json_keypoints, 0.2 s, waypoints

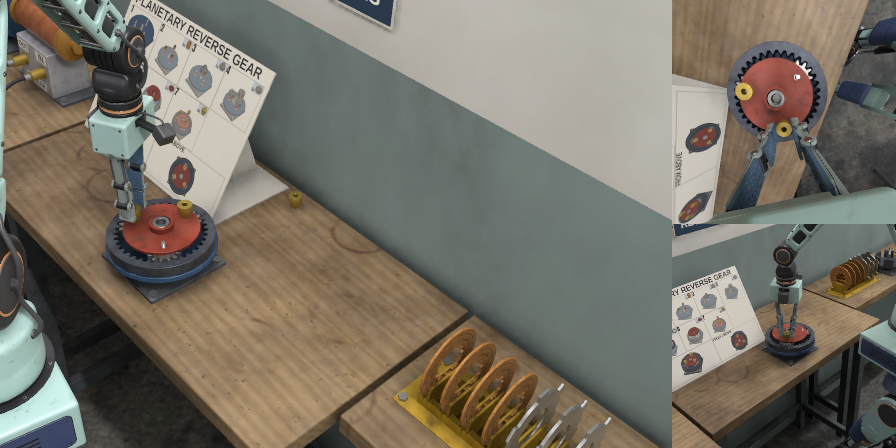R 327 278 111, 0 0 -100, -77 -64 0, 25. Base. Camera -28 -714 934, 48 61 -64, 82 -57 7
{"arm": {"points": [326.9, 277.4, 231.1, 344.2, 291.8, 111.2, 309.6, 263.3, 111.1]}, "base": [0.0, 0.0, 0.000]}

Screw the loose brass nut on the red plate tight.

{"arm": {"points": [327.0, 276.1, 230.1, 352.9, 283.9, 110.1, 301.0, 269.1, 110.1]}, "base": [-0.3, 0.0, 0.000]}
